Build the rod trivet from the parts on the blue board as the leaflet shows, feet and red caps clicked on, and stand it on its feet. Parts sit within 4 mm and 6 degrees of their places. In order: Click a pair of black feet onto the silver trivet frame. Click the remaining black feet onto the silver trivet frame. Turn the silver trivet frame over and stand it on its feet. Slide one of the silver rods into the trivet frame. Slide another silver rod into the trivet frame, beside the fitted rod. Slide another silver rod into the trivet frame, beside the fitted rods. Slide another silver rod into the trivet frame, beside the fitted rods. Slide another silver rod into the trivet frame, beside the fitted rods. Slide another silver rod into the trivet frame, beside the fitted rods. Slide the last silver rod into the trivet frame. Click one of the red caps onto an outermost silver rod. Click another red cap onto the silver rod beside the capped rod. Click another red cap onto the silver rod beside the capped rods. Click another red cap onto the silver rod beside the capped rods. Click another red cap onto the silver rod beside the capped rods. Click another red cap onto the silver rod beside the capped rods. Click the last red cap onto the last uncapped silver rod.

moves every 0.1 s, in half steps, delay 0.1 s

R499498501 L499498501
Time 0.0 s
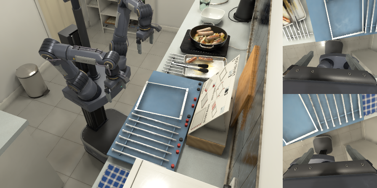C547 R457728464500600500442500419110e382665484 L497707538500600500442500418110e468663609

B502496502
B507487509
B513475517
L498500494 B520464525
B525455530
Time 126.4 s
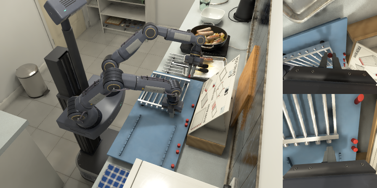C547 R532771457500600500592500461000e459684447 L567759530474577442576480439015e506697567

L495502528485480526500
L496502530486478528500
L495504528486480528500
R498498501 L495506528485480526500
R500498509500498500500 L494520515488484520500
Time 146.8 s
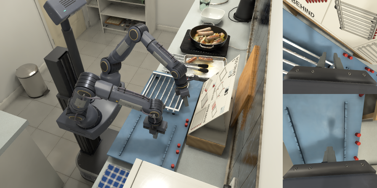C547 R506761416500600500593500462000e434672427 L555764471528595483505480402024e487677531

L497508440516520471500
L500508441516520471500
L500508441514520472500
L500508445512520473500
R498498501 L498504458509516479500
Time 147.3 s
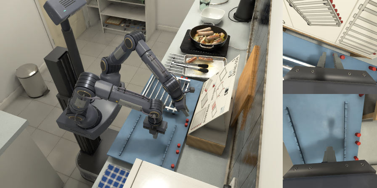C547 R506761416500600500593500462000e434672427 L555767454549586488482497402024e481680515

L498502471508510485500
L499500489
L498500496501502497500
hold
hold
hold
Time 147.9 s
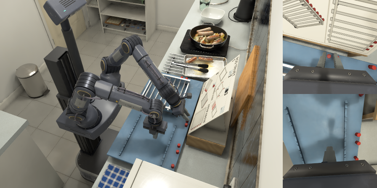C547 R506760416500600500593500462000e434672427 L555767451553584488478500402024e479681511

hold
L498498505
R499498503 L499500507
hold
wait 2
L498514501
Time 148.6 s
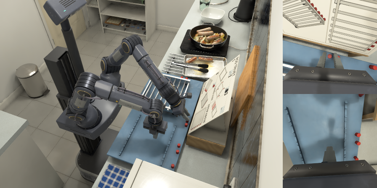C547 R507760416500600500593500462000e434672427 L555768452553584488478500402024e479681511

L498530501
L499536503
L499528503
L498518501
hold
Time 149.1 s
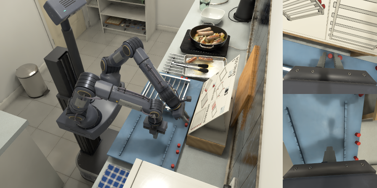C547 R507760416500600500593500462000e434672427 L555775451553584488478500402024e480683508

hold
L499496503500500500476
hold
hold
hold
hold
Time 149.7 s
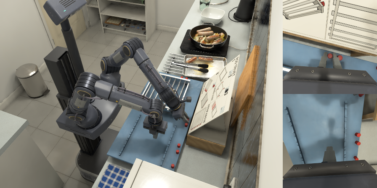C547 R507760416500600500593500462000e434672427 L555775451553584488478500402015e480683508

hold
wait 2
L496470502
L497444506498498501500
R497498504 L496436525494492510500
L496452548490486519500
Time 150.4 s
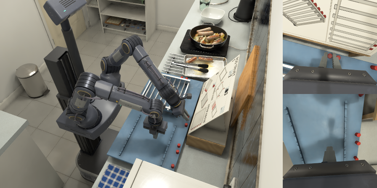C547 R506760416500600500593500462000e434672427 L554766453551585488481498402015e479680513

L497470561487482526500e528482572
L495486566486480528500
L494492569484480529500
L492492566484480529500
L493490567484480529500
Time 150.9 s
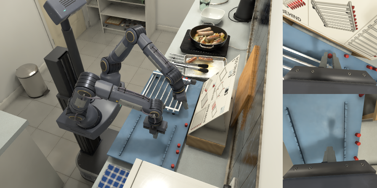C547 R507761416500600500593500462000e434672427 L554762470532593483501482402015e485676531

L493490567486480528500
L494490565486478528500
L493490563487478530500
L494492565484480529500
L494494565484480529500
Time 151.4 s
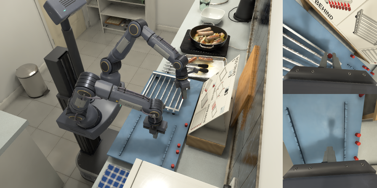C547 R507760416500600500593500462000e434672427 L552759487510596474525473407015e487675546

L494494565486480528500
L493496563486480528500
L493496563486480528500
L495496562486480528500
L496498564484478529500
